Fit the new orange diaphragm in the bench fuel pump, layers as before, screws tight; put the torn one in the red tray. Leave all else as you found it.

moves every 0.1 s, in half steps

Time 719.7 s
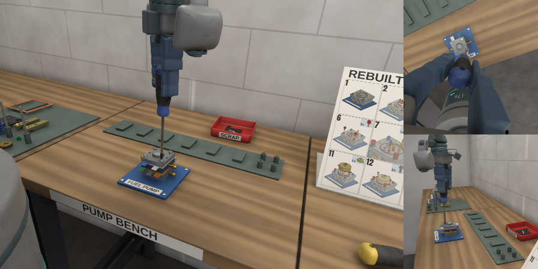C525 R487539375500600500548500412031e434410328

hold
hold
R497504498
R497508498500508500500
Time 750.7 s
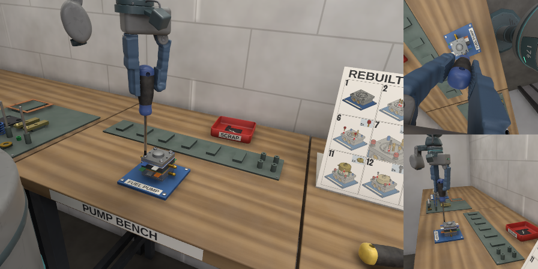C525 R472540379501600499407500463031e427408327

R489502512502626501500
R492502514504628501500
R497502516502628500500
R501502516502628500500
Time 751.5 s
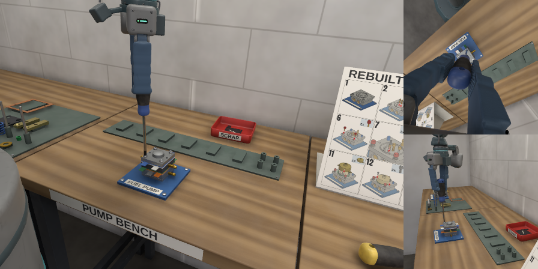C525 R472540385499600499485501599031e429409331

R515502504501628498500
R516502501500628496500
R516502497499628496500
R515502494498626496500
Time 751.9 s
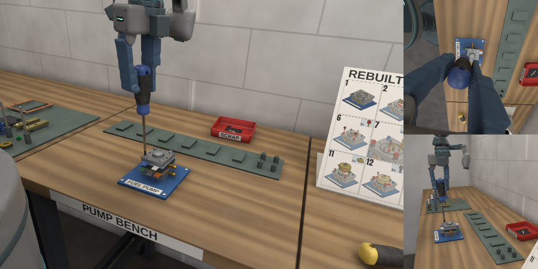C525 R475540385499600500568500573031e430410332

R513502491499618498500
R509502492498578499500
hold
hold
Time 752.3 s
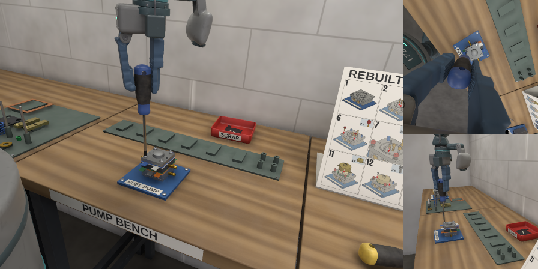C525 R477540384499600500593501536031e431410331

R499500497499500497500
hold
hold
R500494496
R499488497499492497500
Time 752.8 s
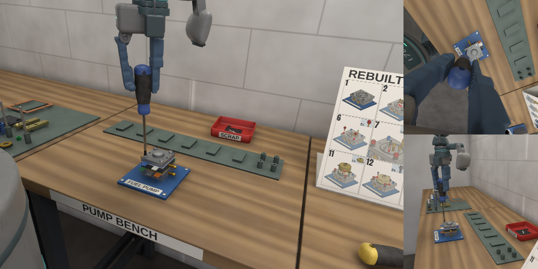C525 R477540384499600501593500536031e431410331

R492486499499450497500
R485492505499404497500
R480498503500378500500
R480498501502374501500
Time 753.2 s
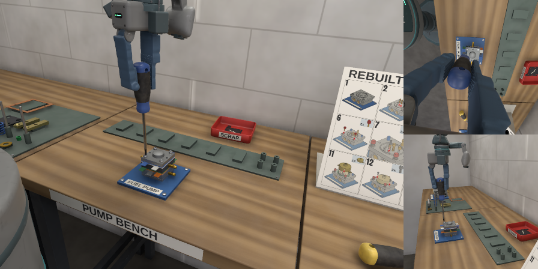C525 R475539385501600499560500580031e429409331

R481496494501374502500
R482496493503376501500
R484498489502376500500
R486498486500374500500
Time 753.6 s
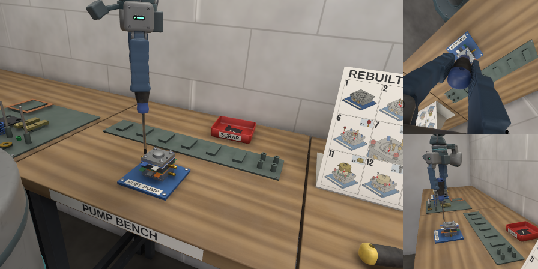C525 R471539384500600500465500594031e428409329

R490498483500374500500
R494498481500374500500
R498498480500374500500
R501496482500374500500
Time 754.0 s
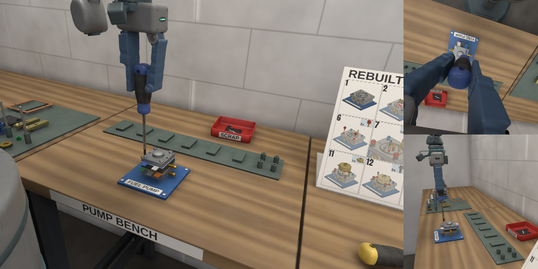C525 R470539380500600500405500531031e426408327

R506496484500374500500
R509498486502372498500
R512498488500372498500
R513498491501374498500
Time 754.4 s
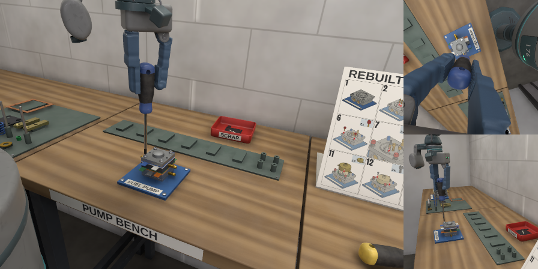C525 R473539378500600500417500445031e426408326

R513498496500374500500
R514498499501374498500
R515496504502374499500
R513496505501374497500
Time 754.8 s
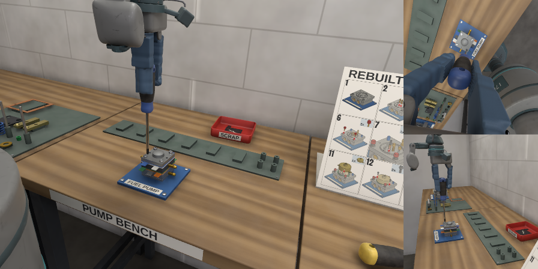C525 R476539378500600500491500400031e428408327

R512496508502374498500
R508498510502380498500
R504498507501422498500
hold
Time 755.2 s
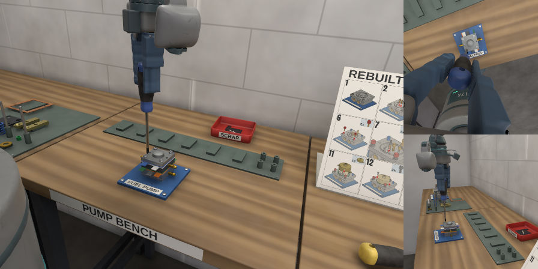C525 R478539380500600500554500416031e430409328

R498498499500496500500
hold
hold
hold
R497504498
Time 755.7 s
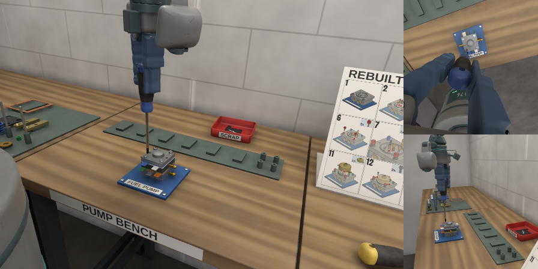C525 R478539380500600500556500417031e430409329

R495510497500506500500
R493508493500548500500
R488504485501594503500
R483500485501622503500
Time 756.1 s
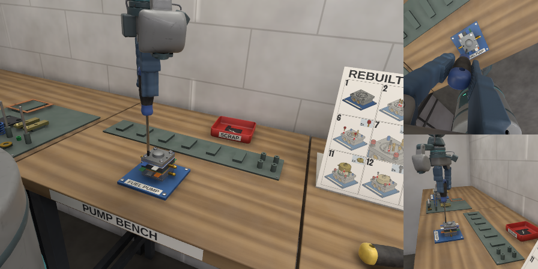C525 R477541379501600501526501403031e430409328

R481500486497626503500
R480500493496626504500
R481498497497626505500
R481500502497626503500
